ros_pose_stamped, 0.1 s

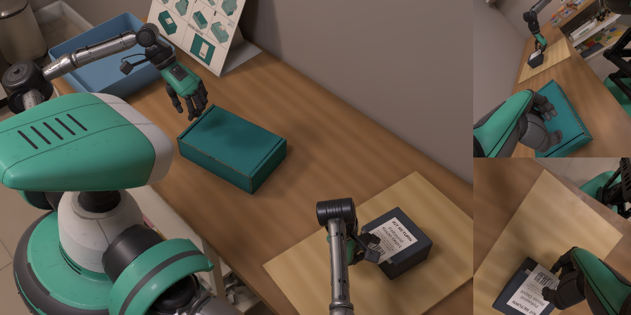R 515 -320 97, 81 -15 -57, -56 10 -82, 13, tips 15 27 124, 15 66 125, 6 44 74, -10 40 66, -21 39 60. L 438 250 168, -1 0 -100, -19 98 0, 26, tips 15 -26 124, 21 -67 125, 4 -67 125, -13 -68 122, -27 -70 110. Base. Camera -67 -649 1157, 38 53 -76, 76 -65 -6
right_pose: {position: {x: 0.5153, y: -0.3197, z: 0.0969}, orientation: {x: -0.566, y: 0.682, z: -0.358, w: 0.295}}
right_gripper: {position: 0.0126}
right_thumb: {thumb_x: 0.0153, thumb_y: 0.0273, thumb_z: 0.1243}
right_index: {index_x: 0.0153, index_y: 0.0660, index_z: 0.1253}
right_middle: {middle_x: 0.0058, middle_y: 0.0438, middle_z: 0.0739}
right_ring: {ring_x: -0.0099, ring_y: 0.0404, ring_z: 0.0660}
right_little: {little_x: -0.0215, little_y: 0.0394, little_z: 0.0600}
left_pose: {position: {x: 0.4378, y: 0.2503, z: 0.1685}, orientation: {x: 0.098, y: -0.995, z: 0.001, w: 0.003}}
left_gripper: {position: 0.0260}
left_thumb: {thumb_x: 0.0149, thumb_y: -0.0263, thumb_z: 0.1244}
left_index: {index_x: 0.0213, index_y: -0.0672, index_z: 0.1253}
left_middle: {middle_x: 0.0042, middle_y: -0.0674, middle_z: 0.1252}
left_ring: {ring_x: -0.0128, ring_y: -0.0681, ring_z: 0.1217}
left_little: {little_x: -0.0271, little_y: -0.0700, little_z: 0.1096}
base: {forward: 0.0000, left: 0.0000, turn_left: 0.000}

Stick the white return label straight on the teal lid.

right_pose: {position: {x: 0.5153, y: -0.3197, z: 0.0972}, orientation: {x: -0.566, y: 0.682, z: -0.358, w: 0.296}}
right_gripper: {position: 0.0089}
right_thumb: {thumb_x: 0.0153, thumb_y: 0.0323, thumb_z: 0.1243}
right_index: {index_x: 0.0153, index_y: 0.0620, index_z: 0.1253}
right_middle: {middle_x: 0.0057, middle_y: 0.0437, middle_z: 0.0739}
right_ring: {ring_x: -0.0099, ring_y: 0.0406, ring_z: 0.0659}
right_little: {little_x: -0.0214, little_y: 0.0397, little_z: 0.0597}
left_gripper: {position: 0.0263}
left_thumb: {thumb_x: 0.0148, thumb_y: -0.0266, thumb_z: 0.1243}
left_middle: {middle_x: 0.0043, middle_y: -0.0675, middle_z: 0.1252}
left_ring: {ring_x: -0.0128, ring_y: -0.0673, ring_z: 0.1217}
left_little: {little_x: -0.0271, little_y: -0.0701, little_z: 0.1096}
base: {forward: 0.0001, left: 0.0000, turn_left: 0.000}
